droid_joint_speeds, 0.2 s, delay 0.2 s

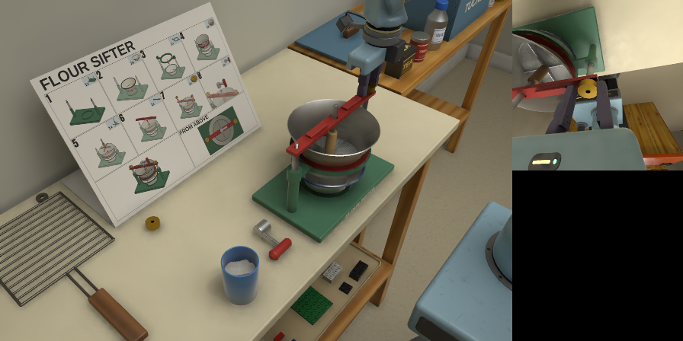R joints -17 13 -26 117 -9 60 150, 454 -38 1013, 0 0 -100, 2 -100 0, 31. Torso joints 478. Camera 101 701 1509, 49 -55 -68, -75 -66 0

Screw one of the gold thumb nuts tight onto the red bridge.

[0.12, 0.01, 0.12, -0.03, -0.04, 0.02, -0.67, 0.50, 0.000]
